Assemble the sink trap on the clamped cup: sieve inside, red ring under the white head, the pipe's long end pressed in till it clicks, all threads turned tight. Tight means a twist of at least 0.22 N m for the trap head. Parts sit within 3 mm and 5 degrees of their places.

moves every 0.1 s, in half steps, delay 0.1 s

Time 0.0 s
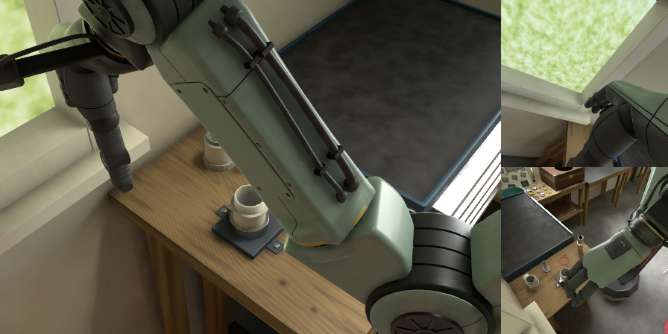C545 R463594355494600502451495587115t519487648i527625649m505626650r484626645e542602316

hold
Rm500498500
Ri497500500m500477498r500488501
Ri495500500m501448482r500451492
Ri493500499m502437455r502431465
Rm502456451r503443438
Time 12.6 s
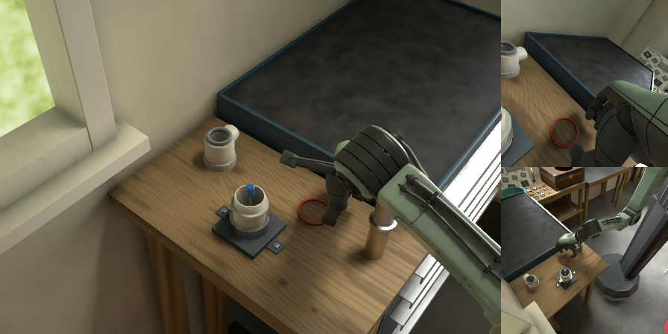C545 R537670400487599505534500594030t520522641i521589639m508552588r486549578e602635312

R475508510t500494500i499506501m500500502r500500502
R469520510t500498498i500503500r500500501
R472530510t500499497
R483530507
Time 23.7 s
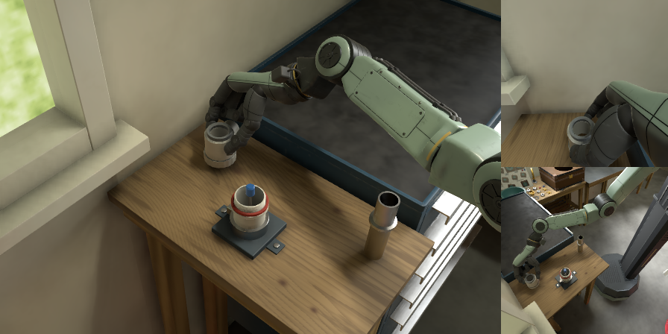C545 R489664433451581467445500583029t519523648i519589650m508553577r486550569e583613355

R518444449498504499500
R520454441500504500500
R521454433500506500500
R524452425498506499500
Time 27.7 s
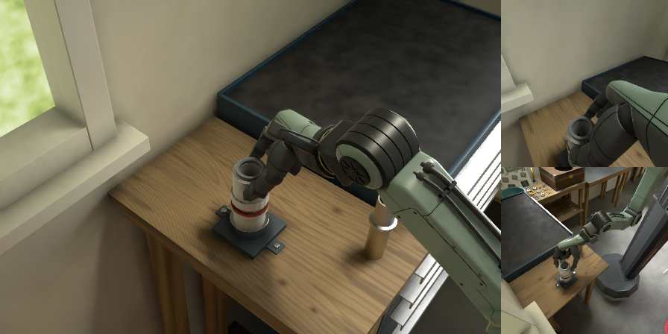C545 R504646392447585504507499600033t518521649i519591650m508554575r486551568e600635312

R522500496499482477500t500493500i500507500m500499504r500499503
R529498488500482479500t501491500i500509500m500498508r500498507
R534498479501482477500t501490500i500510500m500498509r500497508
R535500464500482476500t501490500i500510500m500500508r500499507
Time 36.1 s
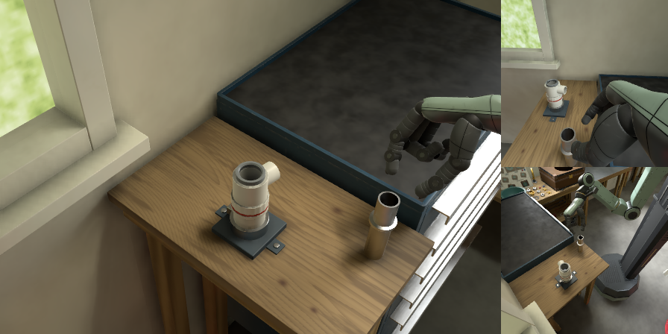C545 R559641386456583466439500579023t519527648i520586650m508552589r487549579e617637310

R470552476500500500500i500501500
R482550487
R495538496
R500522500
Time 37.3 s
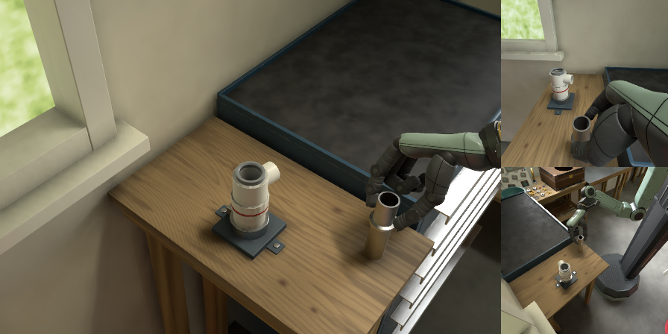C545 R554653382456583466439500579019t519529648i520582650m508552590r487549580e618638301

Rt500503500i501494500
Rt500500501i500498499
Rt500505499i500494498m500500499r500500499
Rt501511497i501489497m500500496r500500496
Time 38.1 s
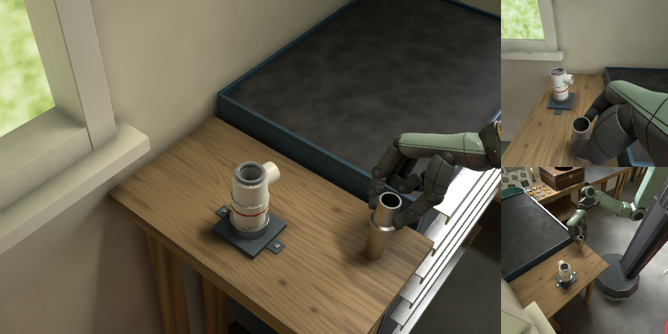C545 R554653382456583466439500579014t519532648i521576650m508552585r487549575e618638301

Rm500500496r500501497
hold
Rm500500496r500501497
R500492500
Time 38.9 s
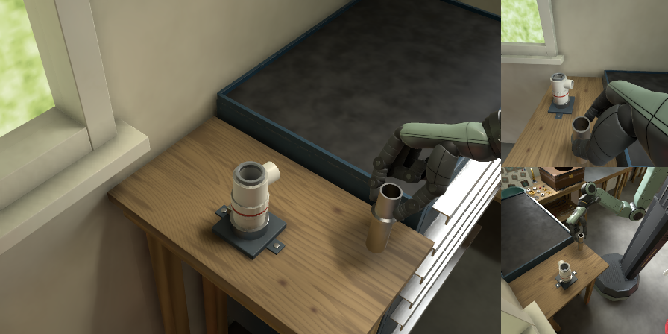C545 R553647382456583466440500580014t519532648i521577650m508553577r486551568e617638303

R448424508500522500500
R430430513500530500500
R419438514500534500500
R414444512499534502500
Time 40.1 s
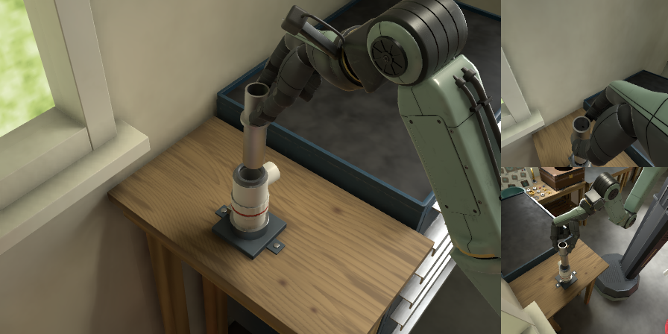C545 R504613392444583502506501600014t519532648i521577650m508554576r486552568e586629323

R500516500
hold
hold
hold
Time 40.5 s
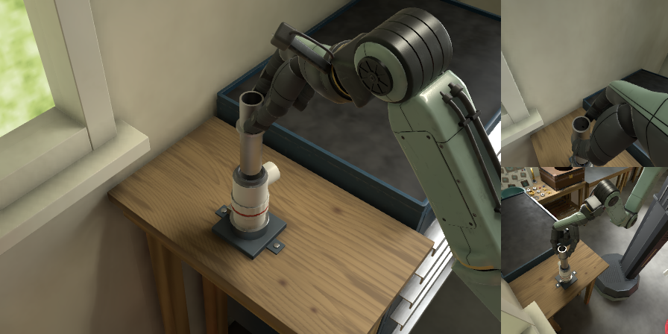C545 R504616392444583504507500600014t519532648i521577650m508554576r486552568e587630321

R500506503499500502500t503515497
R502510504
R502512501
R500512500
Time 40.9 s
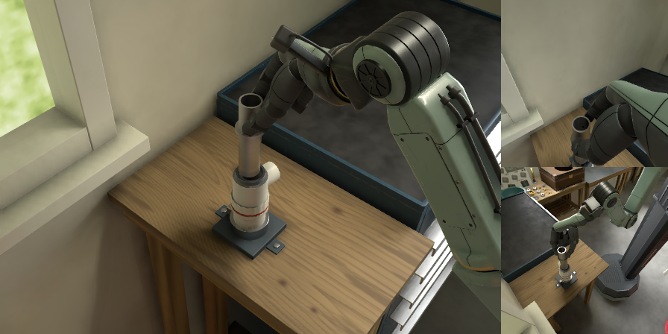C545 R504618392444583504507501600014t520532649i521577650m508554576r486552568e588631321

R500512500
R500510500
R500506500
hold
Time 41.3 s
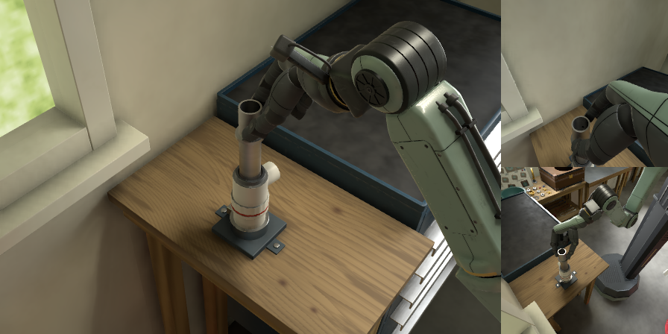C545 R504621392444583504507500600014t520532649i521577650m508554576r486552568e589631320

hold
R500518500t502518495i503482494
R500538500t503528491i505473490
R501548498t503529490i505471489
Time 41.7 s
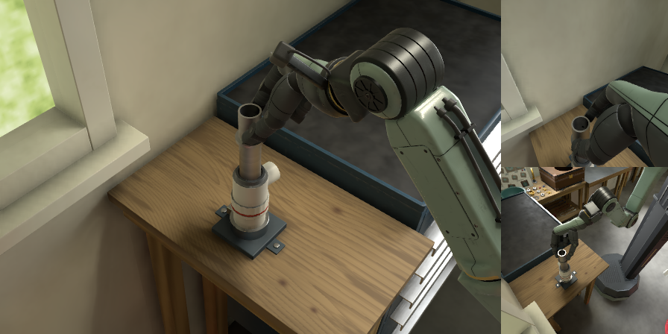C545 R504624392444583503507501600014t520532648i521576650m508554576r486552568e590632319

R501548498t504530490i505470489
R500548500500500500500t504530490i505470488
R500548500
R500538500
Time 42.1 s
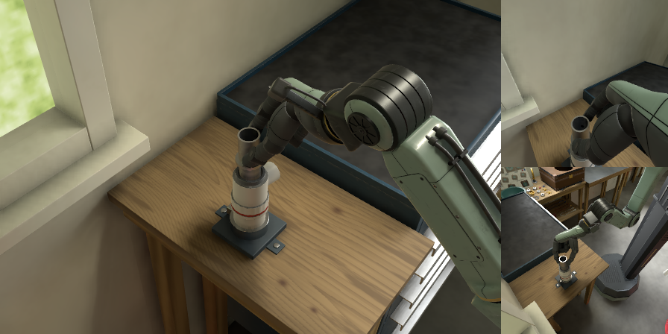C545 R504634392444583503507501600013t520533648i521576650m508554576r486552568e595634316

R500528500
R500520500
R500522500
R498530499
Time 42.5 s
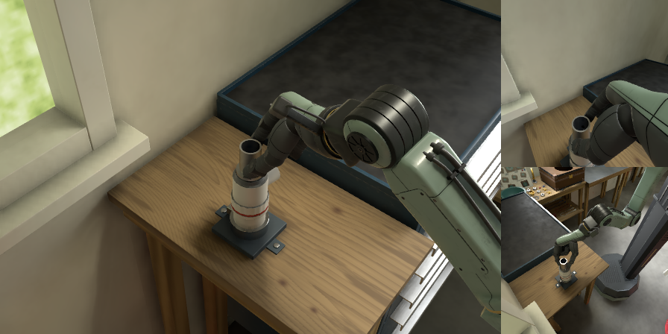C545 R504639392443582504507500600013t520533648i521576650m508554576r486552568e598635314

R497534500
R496534499
hold
R496526499
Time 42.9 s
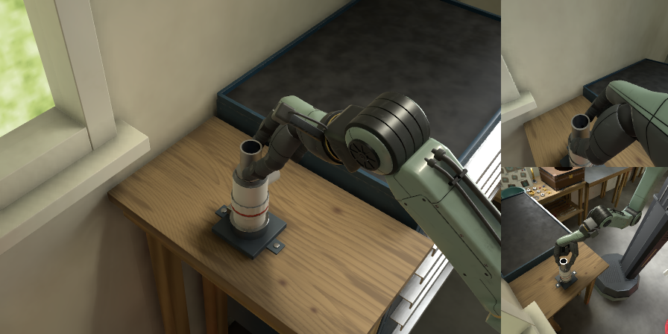C545 R504640392443582504507500600013t523533648i521576650m508554576r486552568e599635313

hold
R496524499
R496516499
R496508499
R496500499
R496494499
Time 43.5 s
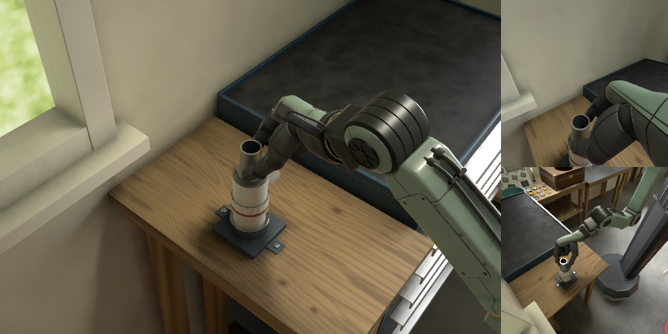C545 R504640392443582504507500600013t522533648i521576650m508554576r486552568e599635313

hold
hold
R498500499t502523493i504477492
R497502500t500508498i501492498
Rt500499500i499500500
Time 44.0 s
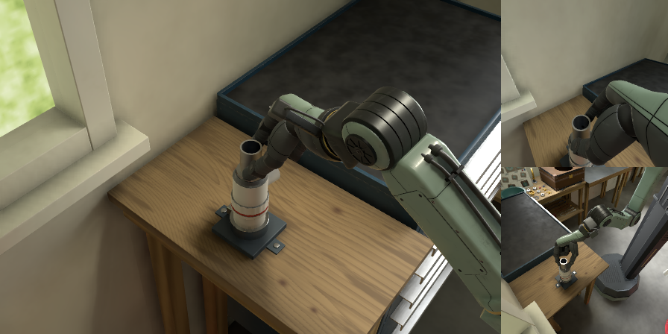C545 R504640392444583504507500600014t521532649i521576650m508554576r486552568e598635313

Ri500501500
R498504499
R498500499t500499500i500500499
R504486498t500497500i500502500
R511470499t500494500i499507500m500499504r500499503
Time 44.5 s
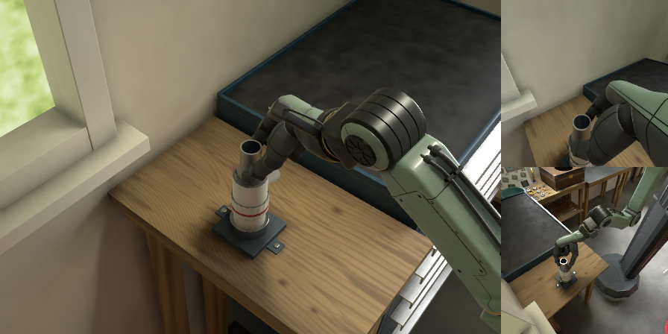C545 R504640392444583503507501600017t521530649i521579650m508554576r486552568e598635313

R520462499t500492500i499511500m500499507r500497507
R528462498t499491500i499512500m500500507r500497508
R544462499t499491500i500510500m500500507r500499507
R561464498t499490500i500509500m500500506r500500505
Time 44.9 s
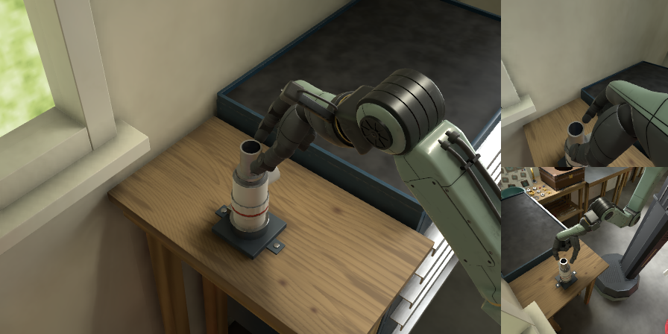C545 R508632392444583504507500600030t520522649i520590650m508553582r487549574e598634314

R573466495t500492500i500508500m500499505
R576468495r500500502
R562474496
R542484497
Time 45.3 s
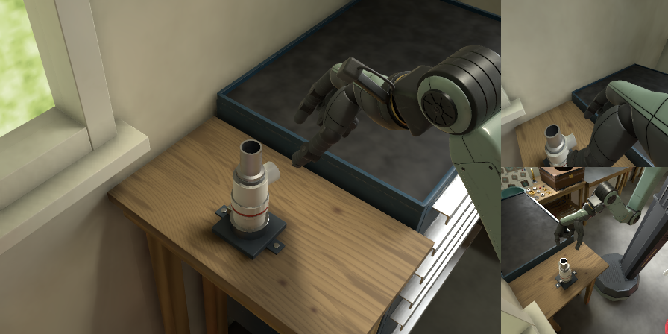C545 R523625391444583504507500600045t520512649i519600650m508552589r487549579e603636313

R521494500
hold
R500500500
hold
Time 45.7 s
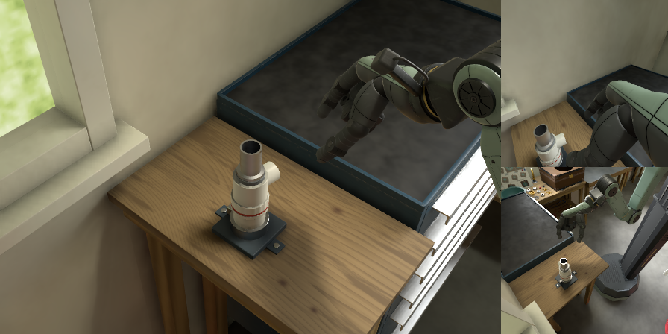C545 R529623391444583503507500600046t520511649i519600650m508552589r487549580e605636312

hold
hold
hold
hold
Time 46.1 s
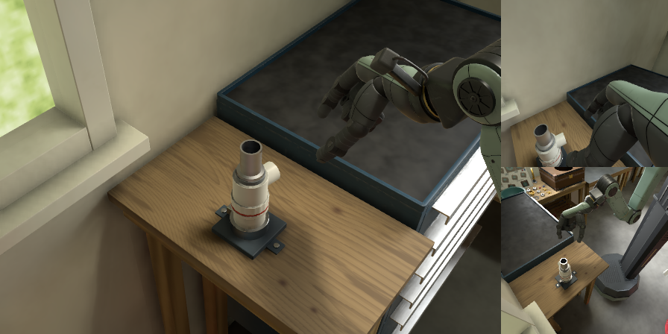C545 R529622391444583503507501600046t520511649i519600650m508552589r487549580e605636312

hold
hold
hold
hold
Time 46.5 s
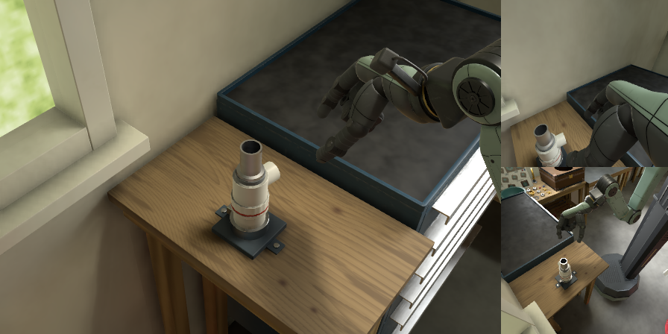C545 R529622391444583503507501600046t520511649i519600650m508552589r487549580e605636312

done
